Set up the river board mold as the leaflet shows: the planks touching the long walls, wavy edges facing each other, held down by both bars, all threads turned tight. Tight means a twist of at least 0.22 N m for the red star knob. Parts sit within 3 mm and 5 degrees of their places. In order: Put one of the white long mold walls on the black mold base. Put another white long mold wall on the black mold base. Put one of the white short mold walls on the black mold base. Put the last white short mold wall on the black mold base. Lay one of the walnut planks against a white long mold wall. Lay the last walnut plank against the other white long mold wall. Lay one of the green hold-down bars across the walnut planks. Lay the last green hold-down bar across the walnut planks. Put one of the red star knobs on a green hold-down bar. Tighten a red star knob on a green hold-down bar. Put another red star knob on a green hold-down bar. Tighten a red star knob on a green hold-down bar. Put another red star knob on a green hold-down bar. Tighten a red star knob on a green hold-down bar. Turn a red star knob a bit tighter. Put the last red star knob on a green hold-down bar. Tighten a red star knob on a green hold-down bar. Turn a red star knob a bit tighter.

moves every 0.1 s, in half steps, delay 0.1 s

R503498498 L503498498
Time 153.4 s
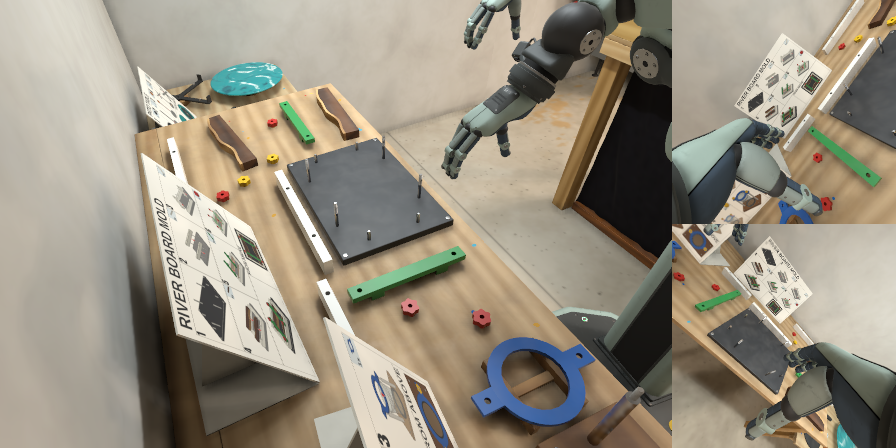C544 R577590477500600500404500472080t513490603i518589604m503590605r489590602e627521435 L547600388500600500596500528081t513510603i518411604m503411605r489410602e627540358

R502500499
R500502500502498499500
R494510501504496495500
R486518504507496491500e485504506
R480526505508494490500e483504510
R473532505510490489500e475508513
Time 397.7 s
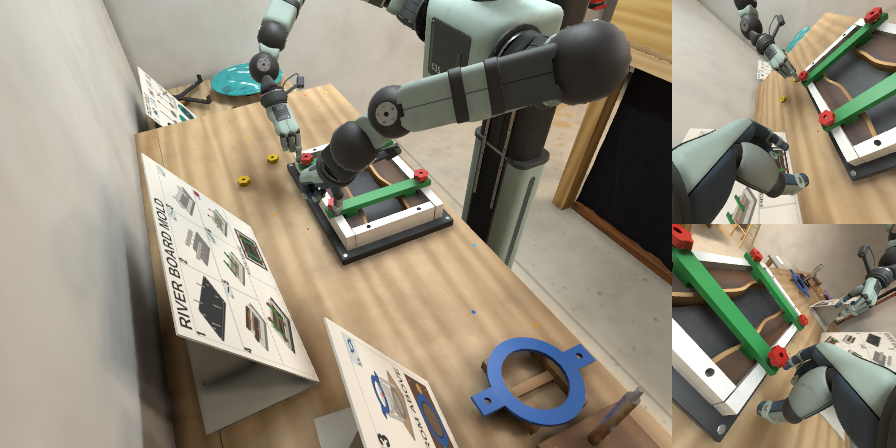C544 R464647475499600500541500409036t512507605i510575605m505537562r492534555e482558548 L486629399500600500567500426024t513486605i512435606m505463562r492466555e568556372

R548500507i503499501
R541500478t500499500i503503500
R527500459i502506500
R506500455i501509499
R484500456i499512499
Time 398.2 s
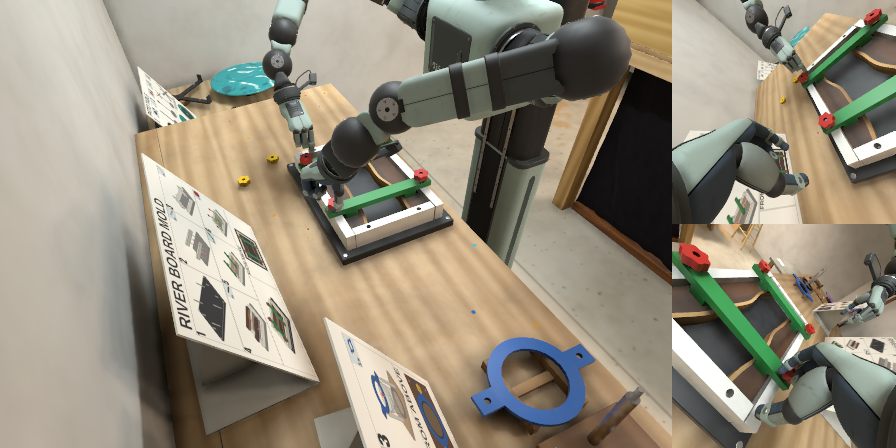C544 R472647474500600500542500409034t512505605i515566606m505537562r492534555e482557545 L486628400500600500567500426024t513486605i512435606m505463562r492466555e567557372

R464498475i497510499
R461500500i496504499
R470500524i498499500
R484498540i499497500
R502498543i500494501
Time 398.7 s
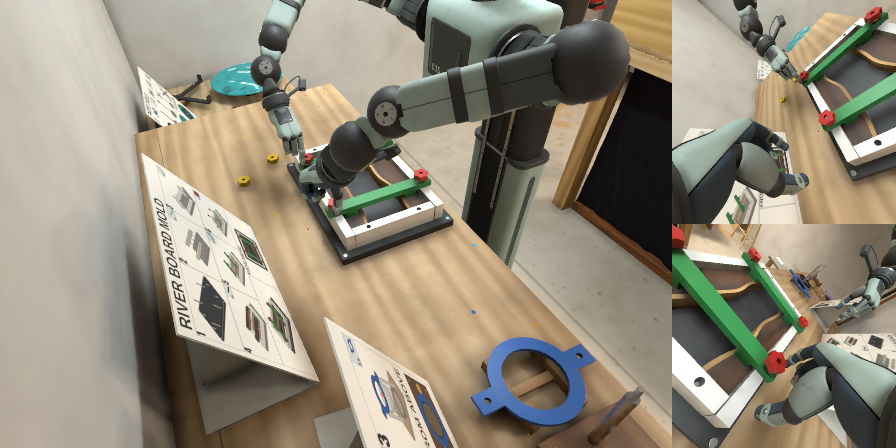C544 R464648472500600500542500409040t512505605i512579604m505537562r492534555e481558544 L486629399500600500567500426024t513486605i512435606m505463562r492466555e568556372

R520498537i501493501
R537500523i503493501e505500520
R546500503e502500508
R541500478i503501500e496502486
R528500460i502505500
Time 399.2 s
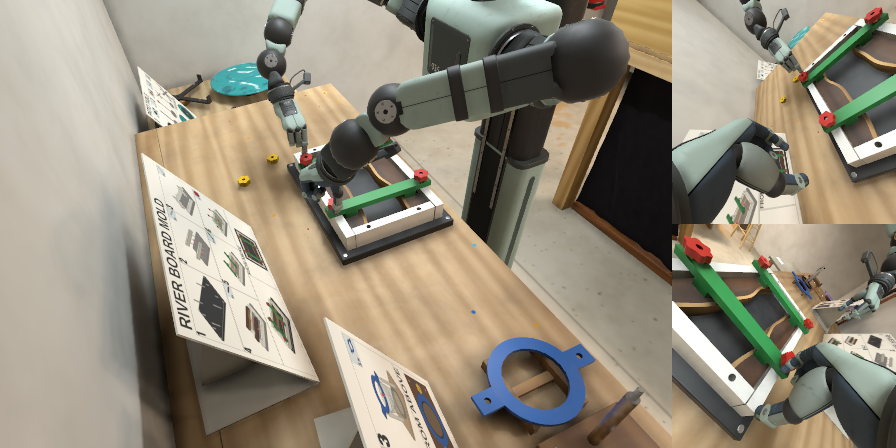C544 R470647477500600500541500409034t512505605i513566605m505537562r492534555e483557549 L486628400500600500567500426024t513486605i512435606m505463562r492466555e568557372

R508502454i501509500
R484502456i499513500
R464500475i499513500
R457500498i497506500
R465500523i498501500
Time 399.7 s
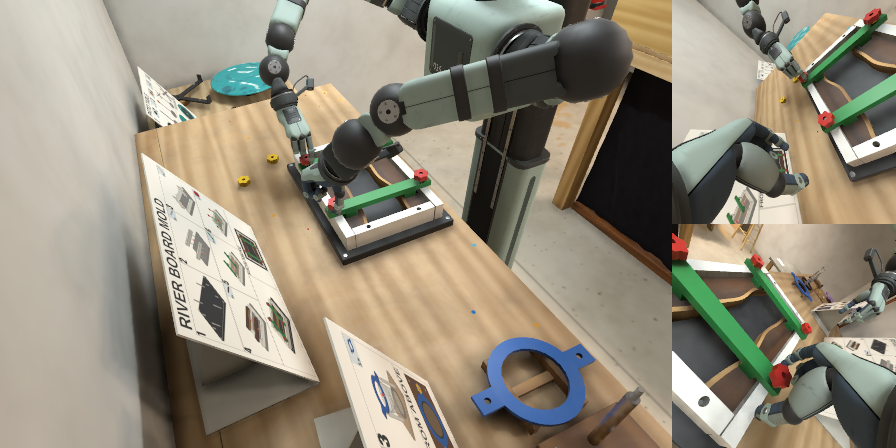C544 R468648469500600500542500409040t512505605i515578605m505537562r492534555e481559542 L486629399500600501568501426024t513486605i512435606m505463562r492466555e567557372

R484498540i497497500
R503498545i498493500
R521498539i500490501
R538498522i503491501
R547500500
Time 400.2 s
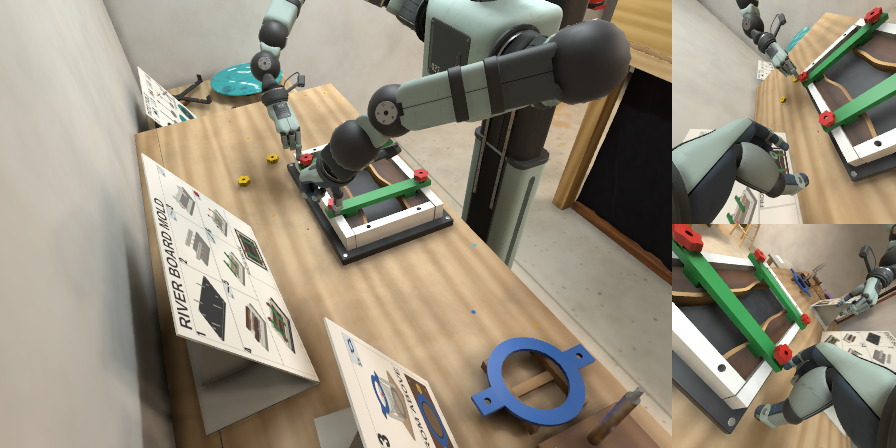C544 R465648477500600500541500409037t512505605i510572605m505537562r492534555e483557549 L486628399500600500567500426024t513486605i512435606m505463562r492466555e568557372

R540500477i503501500
R527500459i502505500
R506500455i501509500
R484500456i499513500
R463500473i497514500
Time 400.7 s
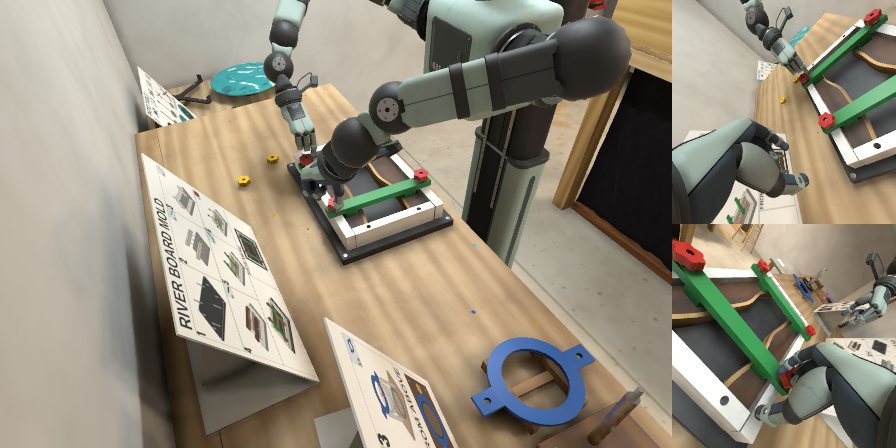C544 R472648472501600500543500410034t512505605i517566605m505537562r492534555e481558543 L486628400500600500567500426024t513486605i512435606m505463562r492466555e567557373

R455502499i496507499
R466500525i497502500
R482498541i498498500
R505496544i499494501e504502530
R522498538i501490501
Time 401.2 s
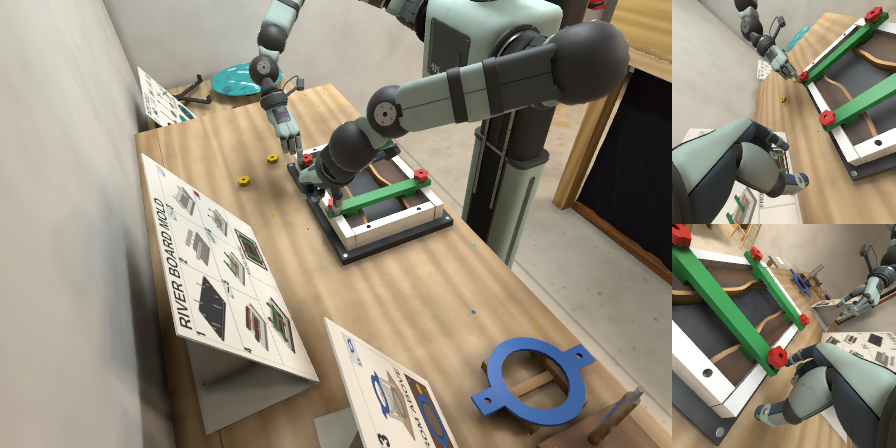C544 R463648474500600500542500409041t512505605i510581604m505537562r492534555e481559546 L486629399500600500567500426024t513486605i512435606m505463562r492466555e568557372

R537500520i503492501
R547500500i503497500
R541500476i503501500
R527500459i502504500
R505500453i501509501
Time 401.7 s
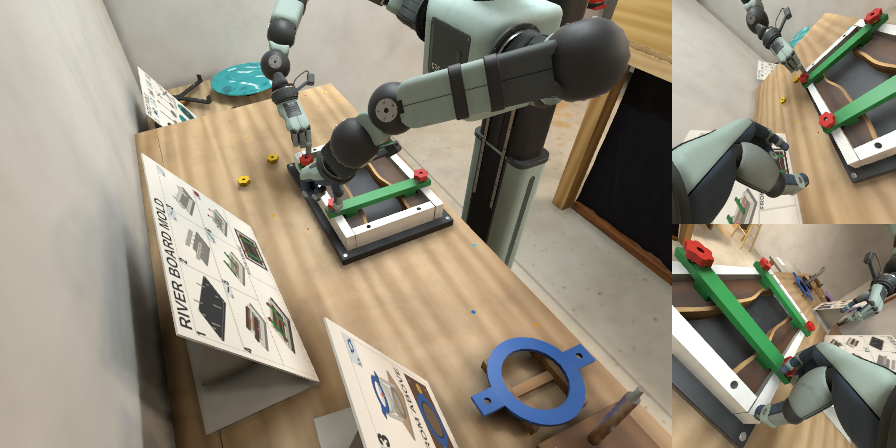C544 R472648476500600500542500409032t512505605i514563605m505537562r492534555e482557547 L486628400500600500567500426024t513486605i512435606m505463562r492466555e568557372

R482500457i499512500
R462500476i498513500
R456500496i497506499
R474500506
Ri497498500
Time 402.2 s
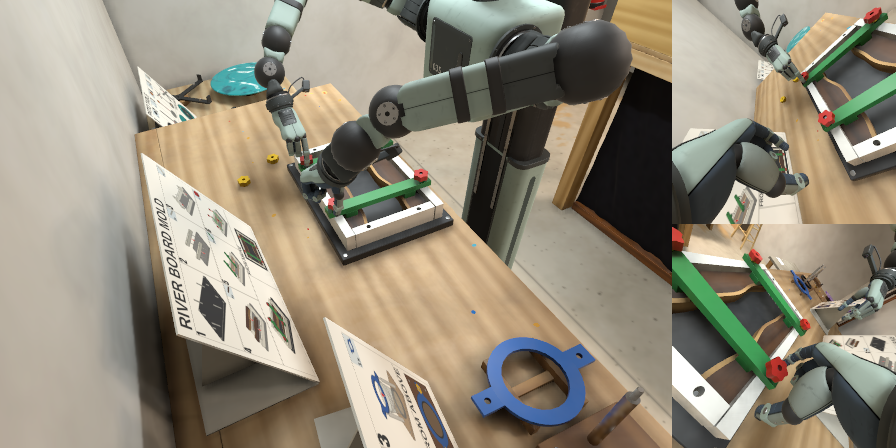C544 R465648469500600500542500409040t512505605i514578605m505537562r492534555e481559542 L486629399500600501567500426024t513486605i512435606m505463562r492466555e568557372

Ri498496500
Ri499496500
R499498503i500497500
R494498517i501497500
R490498534
